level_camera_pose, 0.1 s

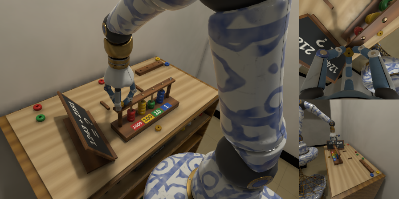R -59 414 464, 1 100 2, 87 0 -49, 20, tips 0 -18 146, 15 9 146, -16 9 147. Base. Camera 570, 6 64 76, 100 -10 0
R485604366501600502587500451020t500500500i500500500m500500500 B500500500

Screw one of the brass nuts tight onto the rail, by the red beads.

R485604366501600503598499483021t500499500i501500500m500501500
